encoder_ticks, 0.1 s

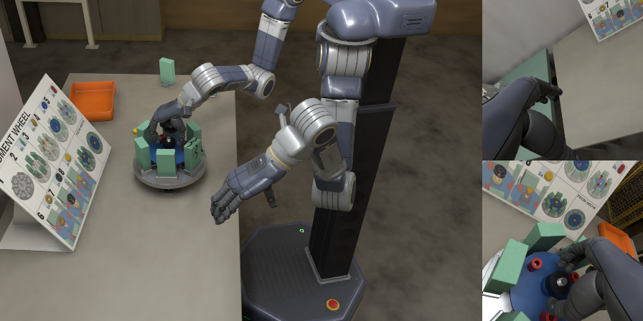R joints -25 20 -18 94 -28 -98 61, 456 -20 124, 0 0 -100, 91 -42 0, 46, tips 15 16 124, 23 77 126, 7 77 125, -10 40 66, -21 39 60. L joints 75 32 -21 120 46 -115 -22, 341 420 274, 0 0 -100, -100 0 0, 96, tips 15 12 123, 21 -106 124, 4 -106 125, -13 -107 122, -28 -104 102. Torso joints 662. Base. Camera 527 1099 987, -19 -74 -64, -98 22 4
1759,2279,1839,3122,1731,935,2739,46,15,16,124,23,77,126,7,77,125,-10,40,66,-21,39,60,2901,2409,1813,3409,2570,734,1799,96,15,12,123,21,-106,124,4,-106,125,-13,-107,122,-28,-104,102,662,0,0,2048

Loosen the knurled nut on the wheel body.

1759,2279,1839,3122,1731,935,2739,41,15,20,125,23,73,126,7,72,125,-10,40,66,-21,39,60,2901,2409,1813,3409,2570,734,1799,96,15,12,123,21,-106,124,4,-106,125,-13,-107,122,-28,-104,102,662,0,0,2048
